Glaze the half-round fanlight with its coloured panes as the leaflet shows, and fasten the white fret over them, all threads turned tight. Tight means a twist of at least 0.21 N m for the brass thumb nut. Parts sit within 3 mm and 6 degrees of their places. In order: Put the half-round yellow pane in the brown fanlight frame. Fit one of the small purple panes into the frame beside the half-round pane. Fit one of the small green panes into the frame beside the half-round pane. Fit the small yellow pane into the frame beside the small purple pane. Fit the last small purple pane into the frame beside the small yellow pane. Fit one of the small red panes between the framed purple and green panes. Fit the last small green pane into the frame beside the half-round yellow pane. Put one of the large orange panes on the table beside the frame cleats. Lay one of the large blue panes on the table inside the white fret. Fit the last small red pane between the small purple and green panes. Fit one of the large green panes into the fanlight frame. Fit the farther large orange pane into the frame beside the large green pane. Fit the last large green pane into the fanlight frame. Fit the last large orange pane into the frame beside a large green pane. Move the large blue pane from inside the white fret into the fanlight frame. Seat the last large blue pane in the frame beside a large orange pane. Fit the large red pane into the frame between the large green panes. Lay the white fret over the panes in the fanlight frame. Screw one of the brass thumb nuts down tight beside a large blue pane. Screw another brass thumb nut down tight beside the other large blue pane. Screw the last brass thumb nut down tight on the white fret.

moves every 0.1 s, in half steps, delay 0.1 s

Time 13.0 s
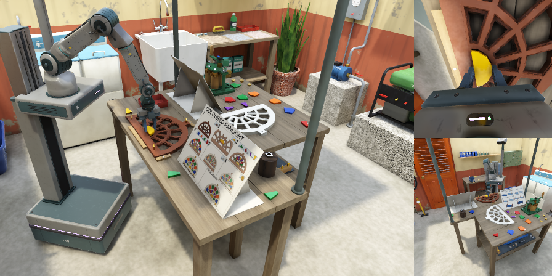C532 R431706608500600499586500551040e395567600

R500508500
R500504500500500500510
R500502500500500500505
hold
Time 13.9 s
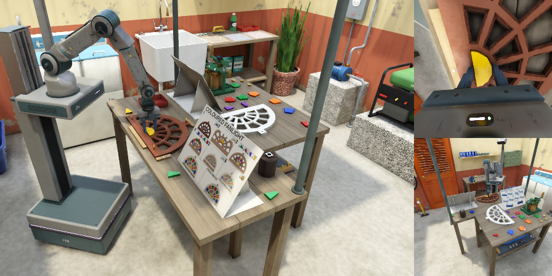C532 R431706608500600500586500551045e395567600

R509434495502516499500
R517426493502530499531
R527422485500544500500
R535424483500552500500
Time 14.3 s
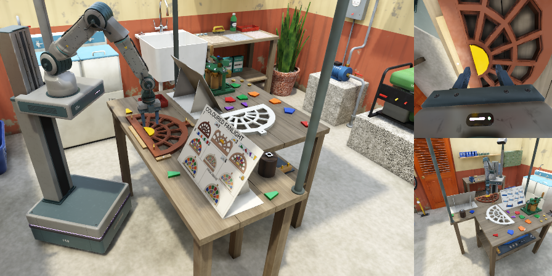C532 R435692606500600500594500534076e388559599

R538428480500556500500
R540434479502558499500
R542438479500560500500
R544442478500562500500
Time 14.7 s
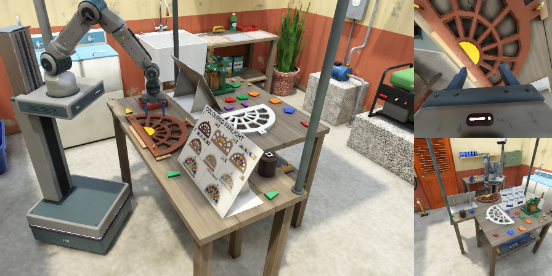C532 R443678602500600500600500493076e384554600

R542446479500562500500
R542448479502562499500
R542446479502562499500
R542446479500562500500
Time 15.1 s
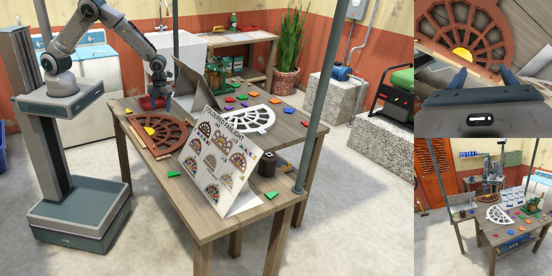C532 R452667598500600500587500451076e384552603

R540448479500562500500
R540450479500562500500
R540450479500562500500
R542448479500562500500
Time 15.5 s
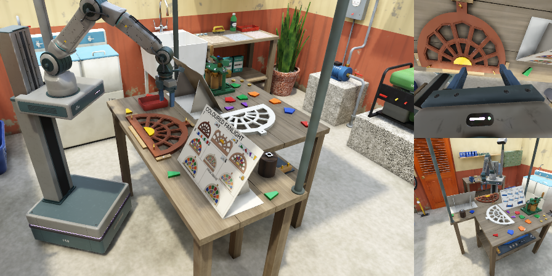C532 R459658594500600500562500422076e384553605

R542446479500562500500
R541446477500562500500
R543446476500562500500
R544444478500560500500
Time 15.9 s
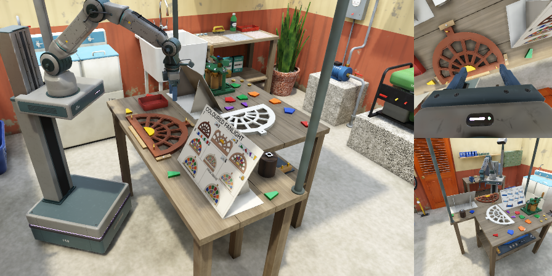C532 R467647589500600500522500403076e387555607

R545442476499558498500
R545442478499556498500
R545442476500550500500
R545446478500544500500
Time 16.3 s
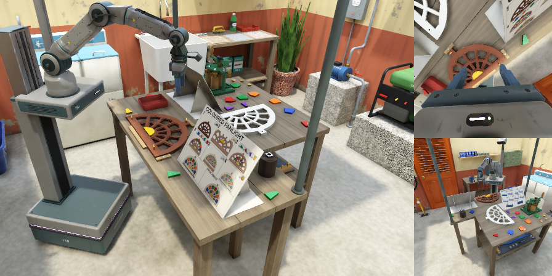C532 R478634584500600500478500403076e394562608

R541450477500536500500
R532458482500526500500
R517476488500514500500
R507492496
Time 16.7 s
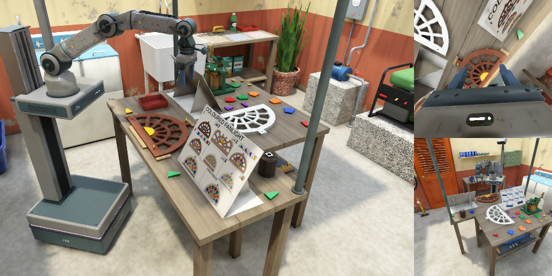C532 R485626580500600500459500409076e400572605

hold
hold
R499502498500500500500 B501500499
B507500490
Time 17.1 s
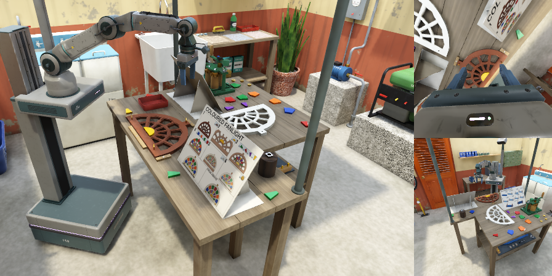C532 R485626580500600500459500409076e401573605

B517500474
B529499454
R504504493 B539498440
B544497432
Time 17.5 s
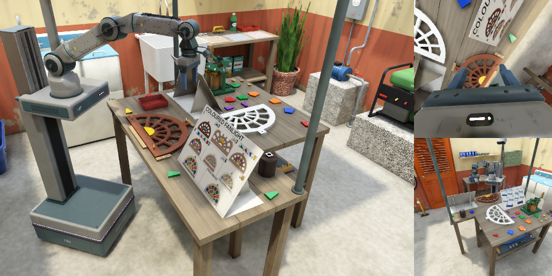C532 R488626558500600500449500414076e407573592

R499500496 B544497434
B540498441
B532499455
B520499471
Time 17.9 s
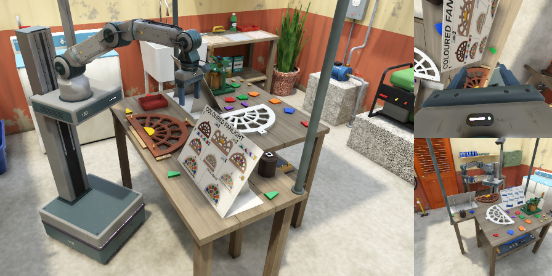C532 R489626523500600500435500424076e415573570

R499498504
R500496506 B504500505
B506500517
B512500527
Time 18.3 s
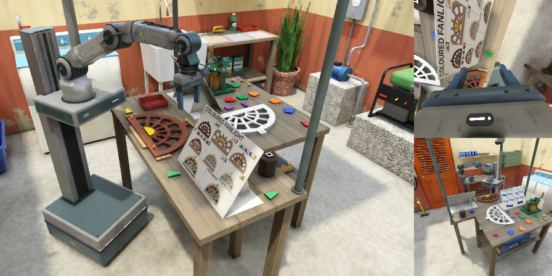C532 R492625521500600500435500424076e418573569

R504504499 B517500536
R501500502 B522501546
R501500504 B526501555
B530501563
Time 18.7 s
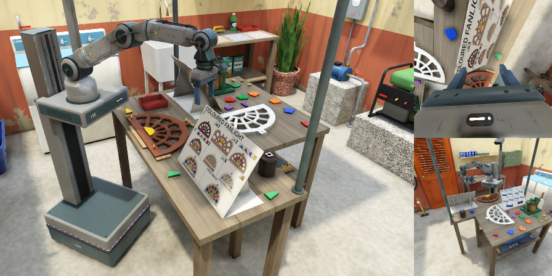C532 R507625534500600500442500418076e427573573

B533502569
R500500500 B536502576
B539503582
B541503585
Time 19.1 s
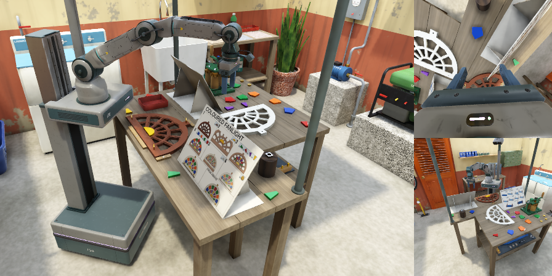C532 R532626564500600500459500409076e445573586

B542504588
R501500502 B542504588
B542504588
B542504586
